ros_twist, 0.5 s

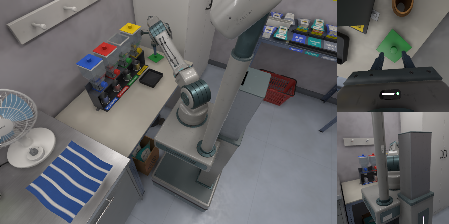R 562 -472 74, -1 0 -100, 53 -85 -1, 50. Base. Camera -95 573 940, 27 -53 -80, -89 -46 0

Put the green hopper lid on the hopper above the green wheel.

twist: {linear: {x: 0.006, y: -0.005, z: -0.016}, angular: {x: 0.00, y: 0.00, z: 0.00}}
gripper: {position: 0.050}
cmd_vel: {linear: {x: 0.000, y: 0.000}, angular: {z: 0.000}}
